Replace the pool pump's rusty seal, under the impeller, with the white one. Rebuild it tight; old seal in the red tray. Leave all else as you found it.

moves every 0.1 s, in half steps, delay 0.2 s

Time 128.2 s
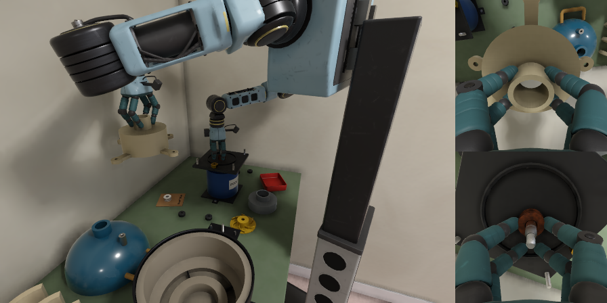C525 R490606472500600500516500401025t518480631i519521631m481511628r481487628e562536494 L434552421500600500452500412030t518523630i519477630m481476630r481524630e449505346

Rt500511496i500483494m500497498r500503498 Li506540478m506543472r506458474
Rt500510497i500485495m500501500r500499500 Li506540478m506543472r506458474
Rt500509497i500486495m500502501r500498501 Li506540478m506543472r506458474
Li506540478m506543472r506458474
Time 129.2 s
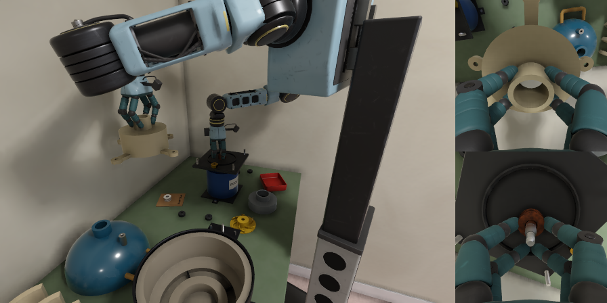C525 R490604472500600500516500401025t518480631i519521631m481508627r481491627e564539491 L434552421500600500452500412030t518523630i519477630m481476630r481524630e449505346

R513374473500506500500 Li506540478m506543472r506458474
R526392445500516500500 Li506540478m506543472r506458474
R548440419500540500500 Li507540478m506543472r506458474
R570488403500568500500 Li507540478m506543472r506458474
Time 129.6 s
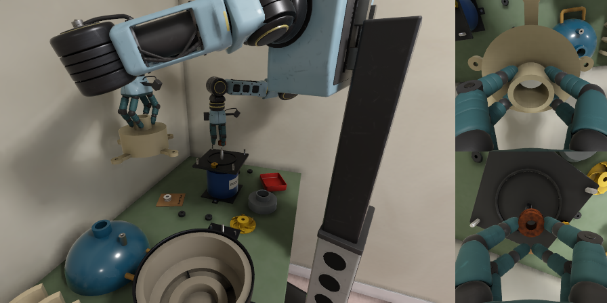C525 R491586470500600500514500401025t518480631i519521631m481508627r481491627e564537494 L434552421500600500452500412030t518523630i519477630m481476630r481524630e449505346

R590530408498594499500 Li507540478m506543472r506458474
R600556427498612499500 Li507540478m506543472r506458474
R604570450498622499500 Li507540478m506543472r506458474
R604576472500628500500i501485495 Li507540478m506543472r506458474
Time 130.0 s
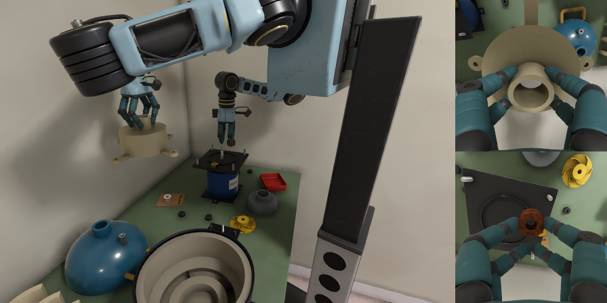C525 R501584456500600500478500402025t518480631i519521631m481508627r481491627e568541490 L434552420500600500452500412030t518523630i519477630m481476630r481524630e449505346

R603578488500628500500 Li507540478m506543472r506458474
R602578501500628500500 Li507540478m506543472r506458474
R599578512500626500500 Li507540478m506543472r506458474
R598576521500628500500 Li507540478m506543472r506458474
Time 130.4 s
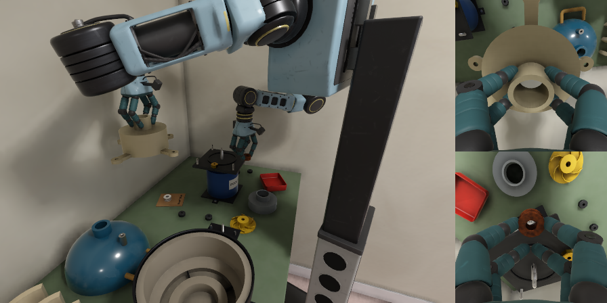C525 R517596452500600500421500439025t518480631i519521631m481508627r481491627e585549482 L434552421500600500452500412030t518523630i519477630m481476630r481524630e449505346

R599576531500628500500 Li507540478m506543472r506458474
R597574539500628500500 Li507540478m506543472r506458474
R592572545500626500500e595480445 Li507540478m506543472r506458474
R588570555503626499500 Li507540478m506543472r506458474
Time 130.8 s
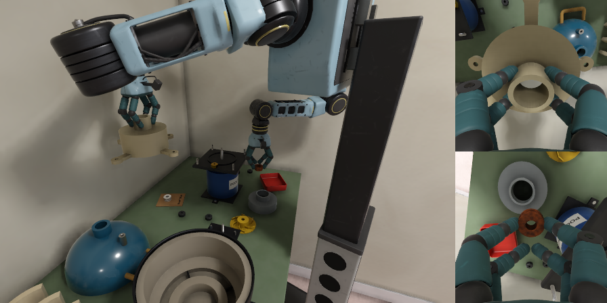C525 R532609455500600499400500505025t518480631i519521631m481508627r481491627e604549475 L434552420500600500452500412030t518523630i519477630m481476630r481524630e449505346

R585568564503626499500 Li507540478m506543472r506458474
R578566574503626499500 Li507540478m506543472r506458474
R570562591502624501500 Li507540478m506543472r506458474
R560556603502616501500i501485495 Li507540478m506543472r506458474
